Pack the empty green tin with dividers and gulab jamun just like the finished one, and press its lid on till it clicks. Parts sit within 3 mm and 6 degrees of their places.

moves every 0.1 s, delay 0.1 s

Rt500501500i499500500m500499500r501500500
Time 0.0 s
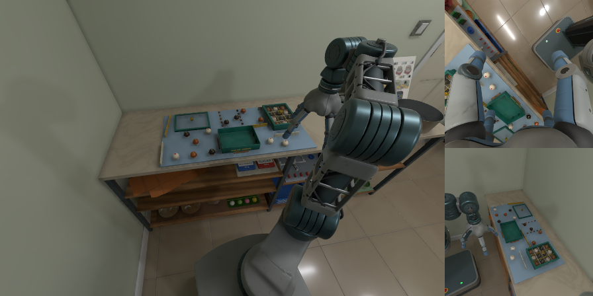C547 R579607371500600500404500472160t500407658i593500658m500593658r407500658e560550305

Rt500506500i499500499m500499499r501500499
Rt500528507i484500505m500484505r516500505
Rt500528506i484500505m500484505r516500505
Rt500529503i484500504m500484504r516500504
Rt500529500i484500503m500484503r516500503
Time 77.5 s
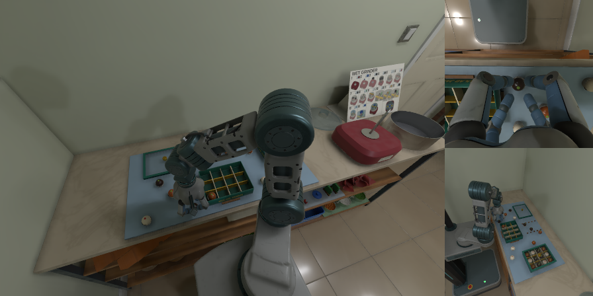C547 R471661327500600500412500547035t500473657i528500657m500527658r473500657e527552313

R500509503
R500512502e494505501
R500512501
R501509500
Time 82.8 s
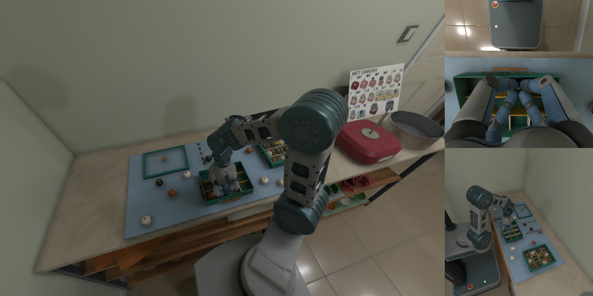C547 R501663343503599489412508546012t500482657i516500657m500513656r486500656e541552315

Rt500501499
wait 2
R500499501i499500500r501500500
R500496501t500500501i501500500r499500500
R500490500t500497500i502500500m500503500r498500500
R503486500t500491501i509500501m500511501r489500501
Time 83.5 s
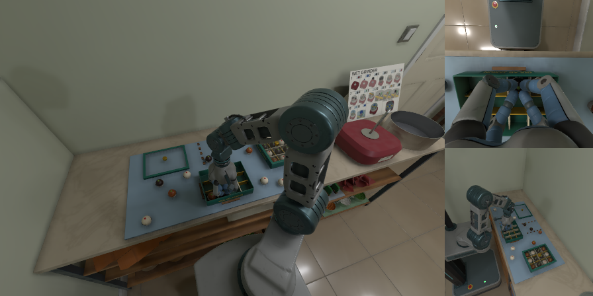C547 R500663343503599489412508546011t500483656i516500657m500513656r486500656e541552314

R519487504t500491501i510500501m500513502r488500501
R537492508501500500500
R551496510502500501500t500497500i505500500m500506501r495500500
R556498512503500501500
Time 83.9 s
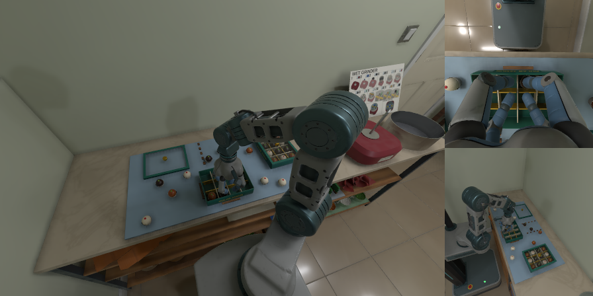C547 R508657345503599490412507546032t500474658i525500658m500525657r475500657e548551310

R559499512504500501500
R560500512504500500500r499500500
R559500512503500500500
R558500513503500500500
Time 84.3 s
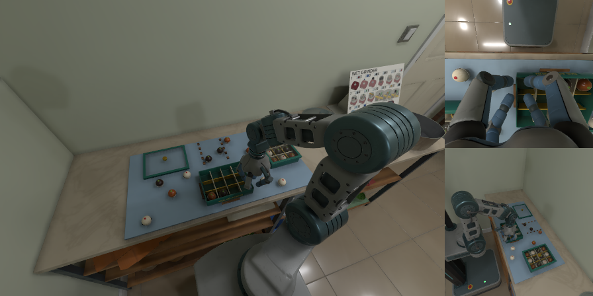C547 R533657350501600495411503546036t500473657i527500657m500527658r473500657e559550301

R556501512503500500500
R551503510503500500500
R540505508e512502501
R528506506
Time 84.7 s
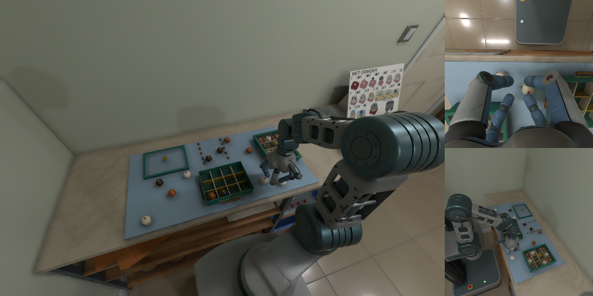C547 R557657355499600499411500546036t500472657i528500657m500527658r473500657e565550297

R517507504501501500500
R509507503
R503505501
hold
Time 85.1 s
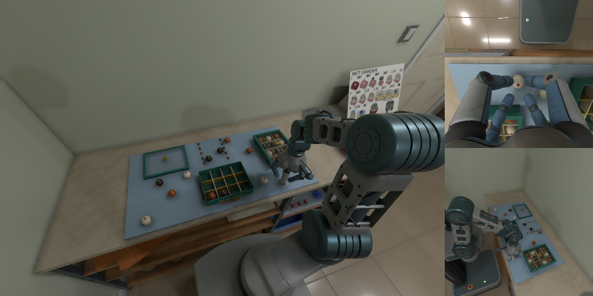C547 R566660357499600500412499547036t500472657i528500657m500527658r473500657e568552299

hold
hold
R500504499
R500509499
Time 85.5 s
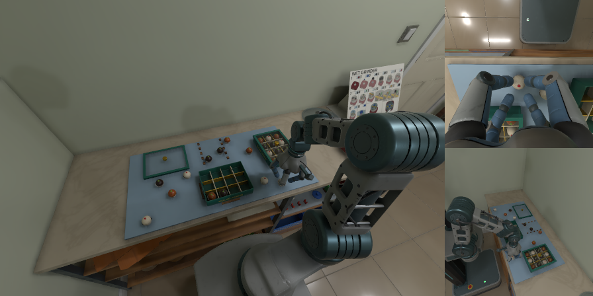C547 R566661357499600500412499547036t500472657i528500657m500527658r473500657e568552300

R500511500
R500511500
R500509499
R500506500
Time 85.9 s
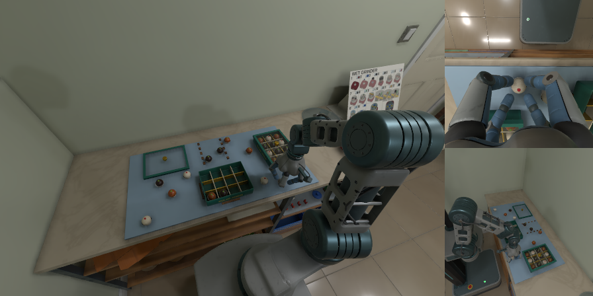C547 R566665357499600500412500547036t500472657i528500657m500527658r473500657e568552303

R500503500
hold
hold
Rt500505500i495500500m500495500r504500500
hold
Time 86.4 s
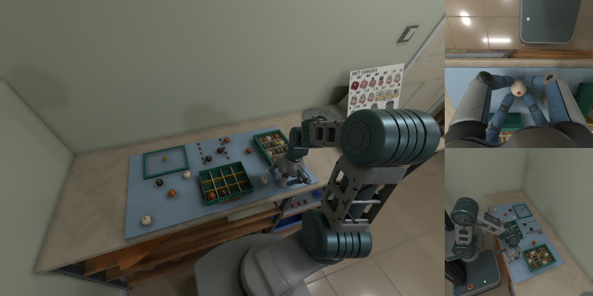C547 R566667357499600500412500547036t500472657i528500657m500527658r473500657e568553304

Rt500505500i495500500m500495500r504500500
Rt500499500i499500500m500499500r504500500
Rt500502499i497500498m500496498r502500499
Rt500504498i494500497m500494497r504500498
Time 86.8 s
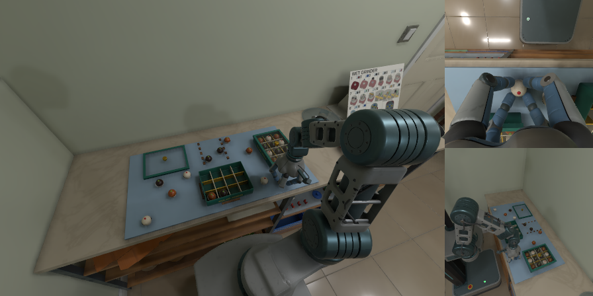C547 R566667357499600500412500547029t500476658i524500658m500524658r476500658e568553304

hold
R500495500i495500498m500495498
R499489500
R496481500
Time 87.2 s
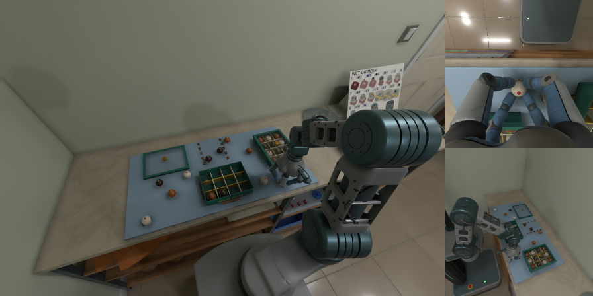C547 R566666357499600500412499547028t500476657i524500657m500523657r476500657e567552303

R491475499499499499500
R478474496498499499500
R465477494498500499500
R453485492497500499500
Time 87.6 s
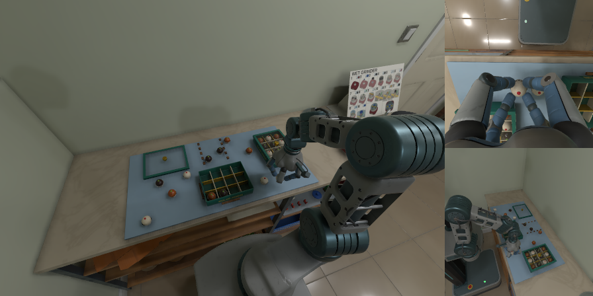C547 R561657356500600499411501546028t500476657i524500657m500523657r476500657e566551297

R446494491496500499500
R443499491495500499500
R442500490495500499500
R442500490496500500500
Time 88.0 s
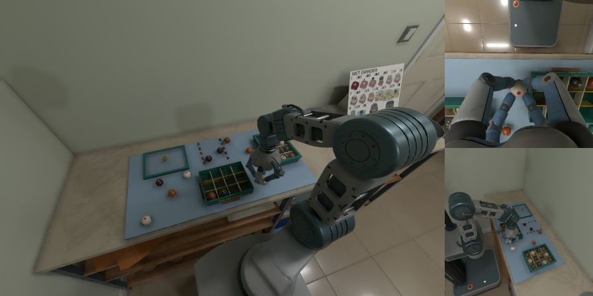C547 R536653352503600493412506546028t500476657i524500657m500523657r476500657e561550299

R444502490497500500500
R455508492
R467515495
R483519497499500501500
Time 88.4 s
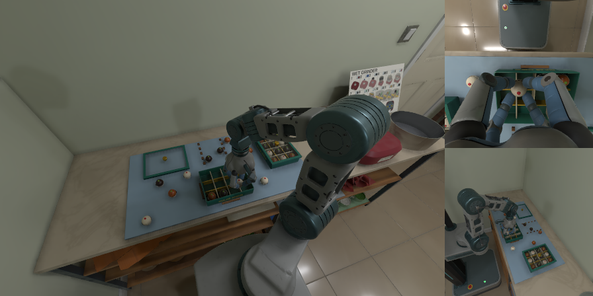C547 R515655348504599490412508546028t500476657i524500657m500523657r476500657e552551307

R495519499
R500515500
R501510500
R501505500
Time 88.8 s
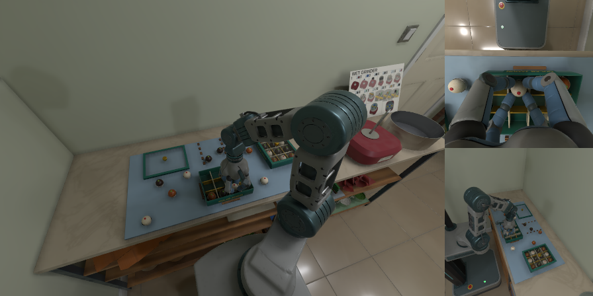C547 R512662347503599489412508546028t500476657i524500657m500523657r476500657e547552312

hold
hold
Rt500502499i498500499m500498499r502500499
Rt500501500i499500500m500501500r499500500
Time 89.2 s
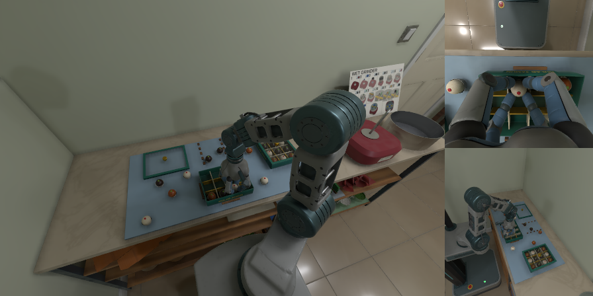C547 R512663347503599489412508546028t500476657i524500657m500523657r476500657e547552313

Rt500498500i502500500m500502500r498500500
hold
hold
hold
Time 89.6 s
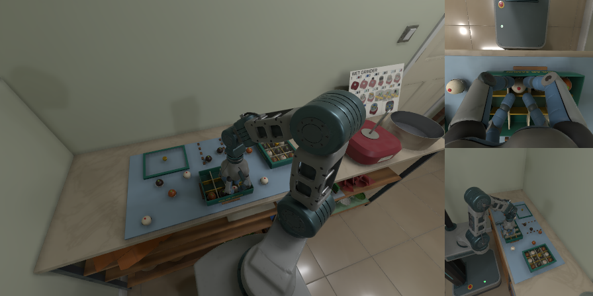C547 R512663347503599489412508546030t500475657i525500657m500524657r476500657e547552313

hold
Rm500502501r498500501
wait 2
R500494500t500499500i501500500m500504501r496500501
R501487503
R505485514501500500500t500499500i501500500m500502500r499500500
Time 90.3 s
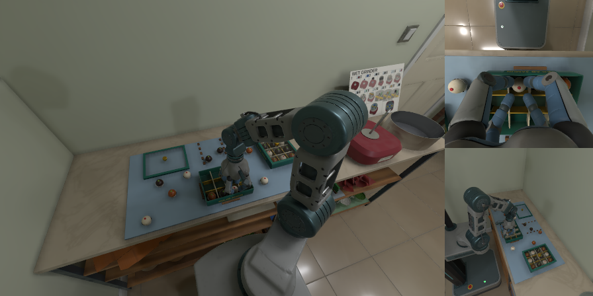C547 R512661347503599489412508546033t500474657i526500657m500527658r473500657e547551312

R511487528t500499500i501500500
R516492541502500501500
R519497550503500501500
R521500553504500501500e500510525
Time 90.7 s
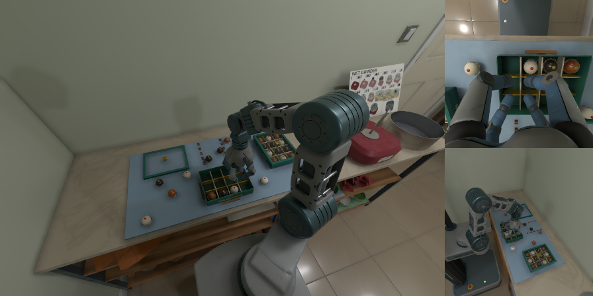C547 R518656361502600491412506546036t500473657i527500657m500528658r472500657e548552314

R521501554504500501500
R522500553504500501500
R520501554505500501500
R519502551
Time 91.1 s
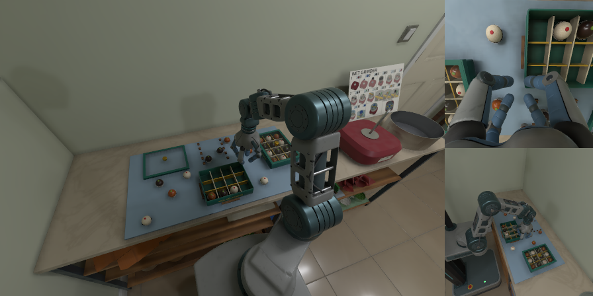C547 R527656384500600495411502546036t500473657i527500657m500528658r472500657e548556326

R518504545503500500500
R513506535503500500500
R508507524
R505507514
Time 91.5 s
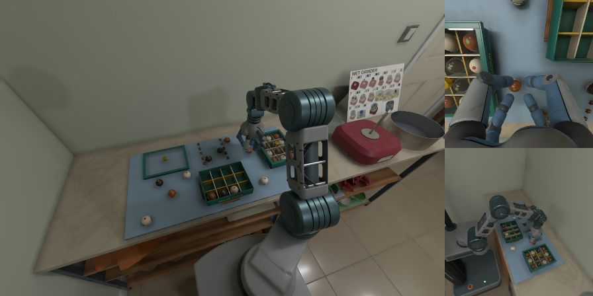C547 R534658401500600499411500546036t500473657i527500657m500528658r472500657e548562338

R502507508
R500505503
hold
R500500500
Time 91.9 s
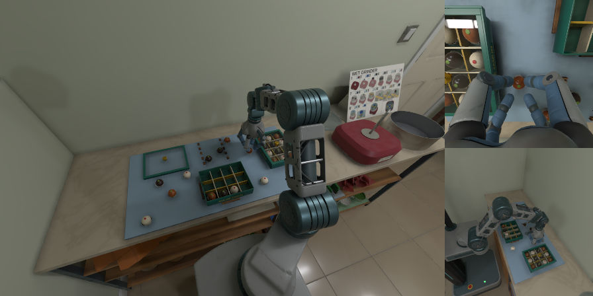C547 R535661404500600499411500546036t500473657i527500657m500528658r473500657e548564341

hold
R500500500
R500504499
R500509499
R500512500
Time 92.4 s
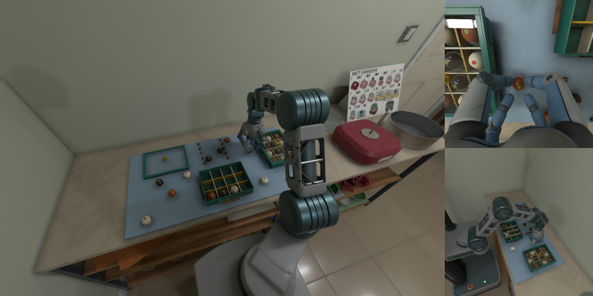C547 R535662404500600500411500546036t500473657i527500657m500528658r473500657e548564341

R500512500
R500509499
R500506500
hold
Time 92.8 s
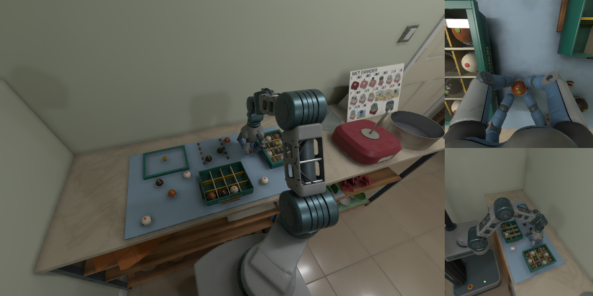C547 R535667404500600500411500546036t500473657i527500657m500528658r473500657e548566343

hold
hold
Rt500505500i495500500m500495500r505500500
hold
Rt500505500m500495500r505500500
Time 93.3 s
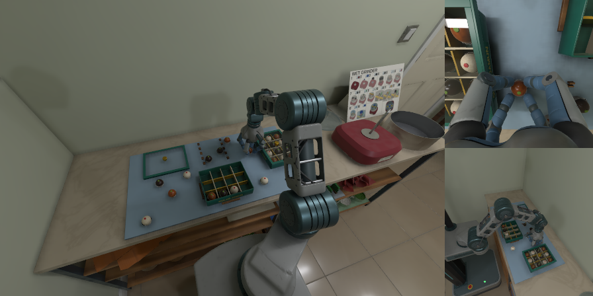C547 R535667404500600500411500546031t500475657i525500657m500526658r475500657e548566343

Rt500499500i500500499m500499500r502500500
Rt500503499i495500498m500495498r505500498
hold
Rr504500498
R500495500
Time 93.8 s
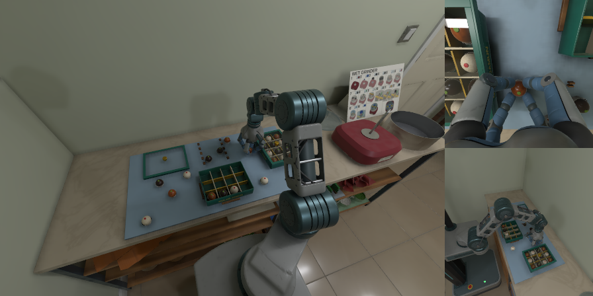C547 R535667404500600500411500546028t500477658i523500657m500524658r477500657e548566343

R500489499
R499481496
R498476491
R495474479499500499500
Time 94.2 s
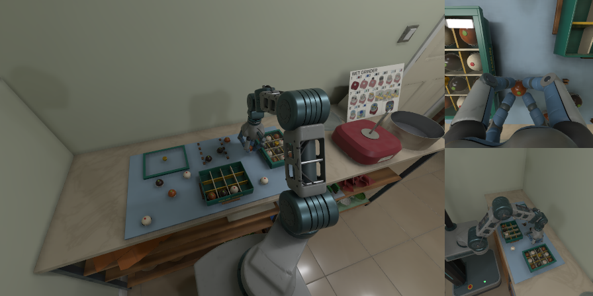C547 R535661403500600500411500546027t500477658i523500657m500524658r477500657e548564341

R492477466499500498500
R490485454499500497500
R488493446498500497500
R487498443497500497500
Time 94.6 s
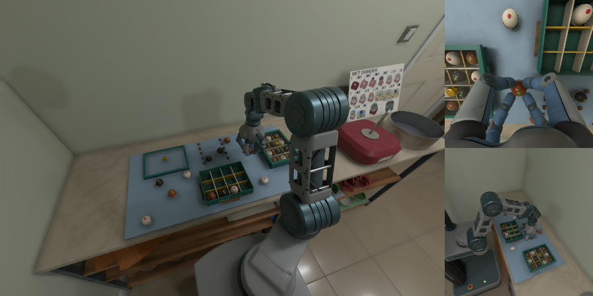C547 R532653390502600499411502546027t500477658i523500657m500524658r477500657e549557328

R487500443497500497500
R488501443498500497500
R488502445498500497500
R490507454
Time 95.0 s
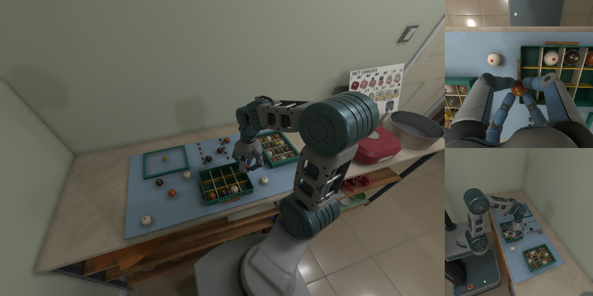C547 R526653363507600497412508546027t500477658i523500657m500524658r477500657e551551312

R492514466
R496519482
R498519494
R500515499
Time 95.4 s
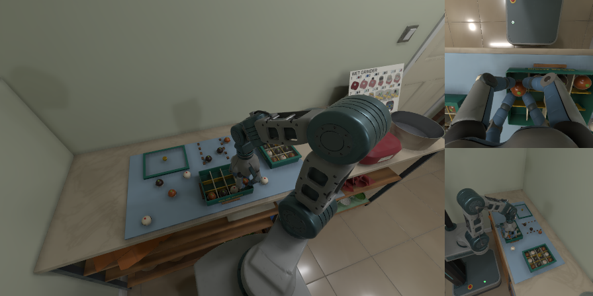C547 R523659351509600496412509546027t500477658i523500657m500524658r477500657e552550307

R500510500
R500505500
hold
hold
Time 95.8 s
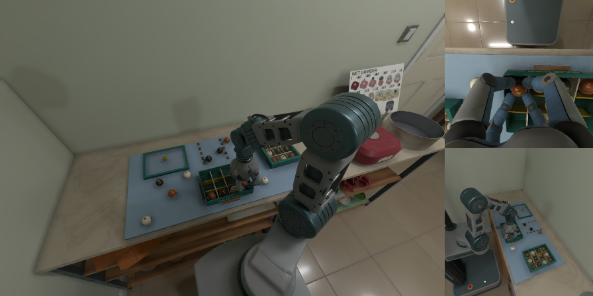C547 R523663351508600496412509546027t500477658i523500657m500523657r477500657e550551310

Rt500502499i497500499m500497499r503500499
Rt500501500i499500500m500499500r501500500
Rt500499500i501500500m500501500r499500500
Rt500497500i503500500m500503500r497500500
R500500500
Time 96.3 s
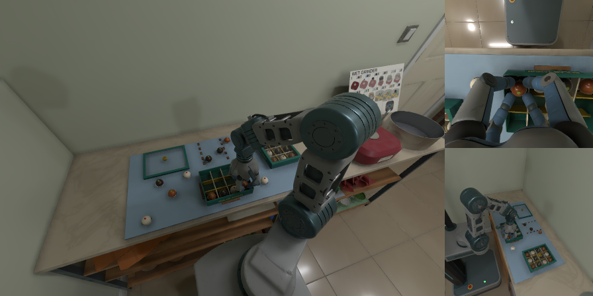C547 R523663351508600496412509546028t500476658i524500658m500524658r476500658e550551309

Ri501500500
Rm500502500
hold
hold
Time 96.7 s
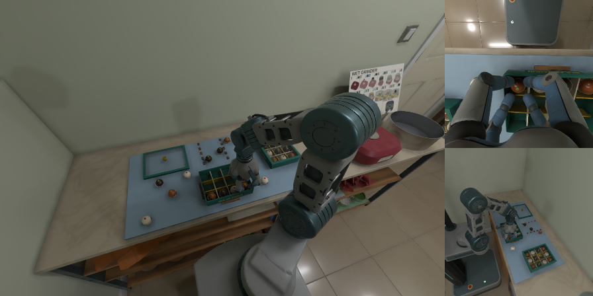C547 R523663351508600496412509546033t500474658i526500657m500526657r474500657e550551309

Rt500506500i495500500m500496500r505500500
Rm500491500
R501501500t500506500i495500500m500496500r505500500
Rt500505500i495500500m500495500r505500500
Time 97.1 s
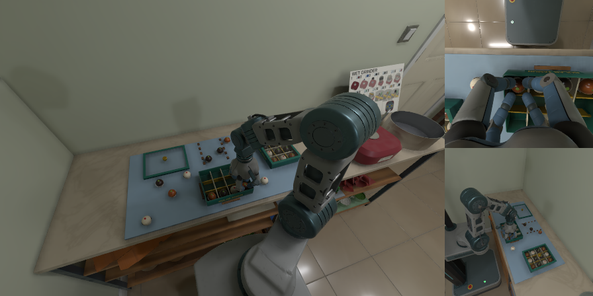C547 R523663351508600496412509546023t500479658i522500658m500521657r478500658e550551309

R502501500t500502499i498500499m500498499r502500499
R501500499t500504498i495500498m500494498r505500498
R501500498t500502499i498500499m500499499r502500499
R501500498t500503499i496500499m500497499r504500499
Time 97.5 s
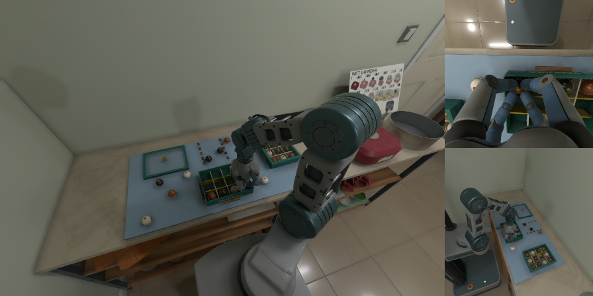C547 R524663351508600496412509546014t500484656i518500656m500517656r482500656e550551309

hold
R500500499
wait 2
R500499500
R500496500m500499500r501500500
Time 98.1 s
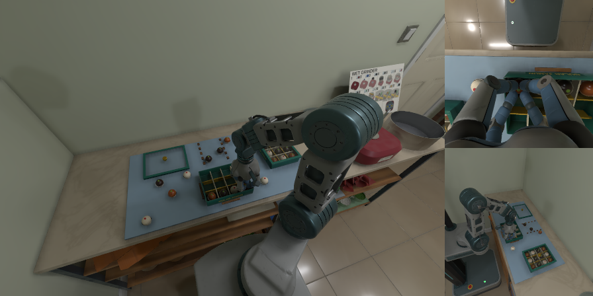C547 R524663350508600496412509546012t500485656i515500656m500516656r484500656e551551309

R500491500t500499500i501500500m500501500r499500500
R503487501t500489501i511500501m500511501r489500501
R516487506501500501500t500488501i512500501
R531490512501500503500r491500501
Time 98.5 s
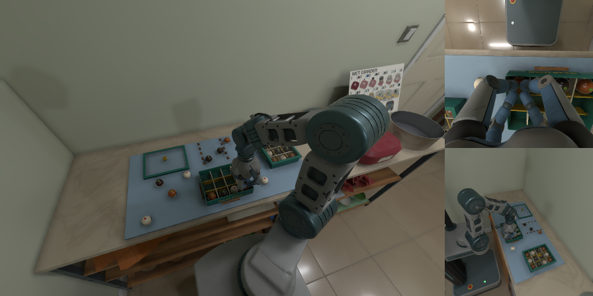C547 R524660350508600496412509546017t500482656i517500656m500518656r482500656e552550307

R540496515502500505500t500496501i505500501m500504501
R542501516503500506500e519502492
R535505513502500504500r499500500
R525507509502500502500r499500500
